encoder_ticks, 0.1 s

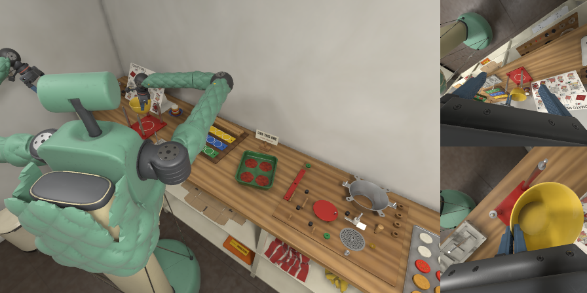R joints 95 15 -98 100 -86 67 -38, 697 206 221, 2 26 -97, 84 52 15, 5. L joints 110 99 -88 111 117 -98 -55, 520 640 423, 12 -41 -90, 96 29 0, 110. Torso joints 761. Base. Camera -454 -516 1098, 70 13 -70, 17 -99 -1
3133,2214,928,3185,1068,2809,1615,5,3304,3177,1043,3311,3375,936,1419,110,761,0,0,2048

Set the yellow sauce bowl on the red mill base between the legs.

3105,2201,900,3169,1035,2776,1612,0,3307,3174,1047,3308,3378,930,1422,110,755,0,0,2048
